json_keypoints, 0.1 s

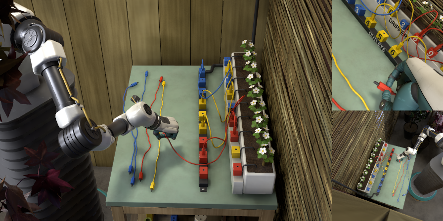R 295 -424 60, 7 9 -99, 91 -42 3, 1, tips 18 35 107, 19 57 108, 6 45 62, -10 43 56, -22 42 51. Base. Camera -593 -1267 1242, 55 52 -65, 66 -75 -4
{"arm": {"points": [285.9, -434.5, 179.0, 285.0, -419.1, 59.5, 304.1, -427.9, 60.1], "thumb": [18.0, 34.8, 106.8], "index": [18.8, 56.6, 107.5], "middle": [6.3, 45.0, 62.2], "ring": [-10.4, 42.5, 55.8], "little": [-21.9, 41.6, 51.0]}, "base": [0.0, 0.0, 0.000]}

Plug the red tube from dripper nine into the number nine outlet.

{"arm": {"points": [276.3, -438.6, 191.0, 273.1, -451.2, 71.3, 291.6, -458.4, 73.2], "thumb": [20.2, 56.7, 91.6], "index": [22.8, 36.6, 93.8], "ring": [-10.6, 42.8, 55.4], "little": [-21.4, 41.1, 51.4]}, "base": [0.0, -0.2, 0.000]}
